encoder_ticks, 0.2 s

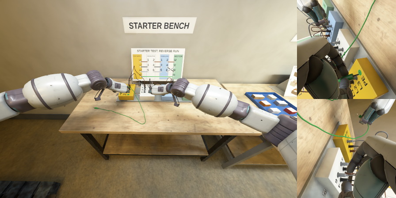R joints 77 46 -69 107 47 -37 -32, 787 -69 127, 72 -3 -69, 10 99 6, 11, tips 25 36 133, 26 80 135, 8 54 93. L joints 92 57 -83 108 60 -39 -42, 785 208 147, 69 19 -70, -12 98 16, 0, tips 24 -45 133, 29 -70 135, 9 -56 78. Torso joints 507. Base. Head 0 43. Camera 180 0 622, 73 0 -68, 0 -100 0
2927,2568,1261,3265,2582,1629,1681,11,25,36,133,26,80,135,8,54,93,3098,2698,1103,3272,2736,1605,1565,0,24,-45,133,29,-70,135,9,-56,78,507,0,0,2048,2047,2537

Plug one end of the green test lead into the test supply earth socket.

2927,2568,1261,3266,2581,1629,1682,11,24,35,133,26,80,135,8,54,93,3031,2672,1150,3293,2487,1594,1761,0,25,-56,128,30,-58,127,9,-56,78,507,0,0,2048,2048,2537
